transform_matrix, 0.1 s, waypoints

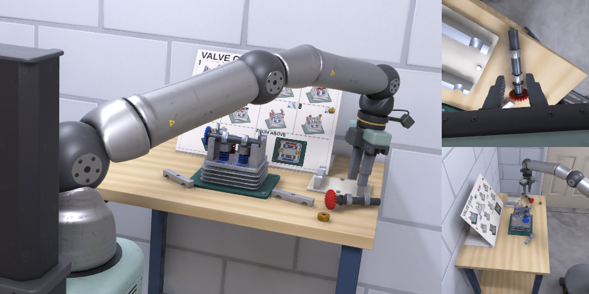R 614 -412 72, -6 9 -99, -82 -58 -1, 32. Camera -808 -461 545, 92 24 -29, 28 -96 8
matrix: 0.576 -0.815 -0.057 0.614 -0.811 -0.579 0.089 -0.412 -0.106 -0.005 -0.994 0.072; gripper: 0.032

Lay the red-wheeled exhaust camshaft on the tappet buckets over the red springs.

matrix: 0.586 -0.808 -0.064 0.614 -0.804 -0.589 0.085 -0.416 -0.106 0.002 -0.994 0.060
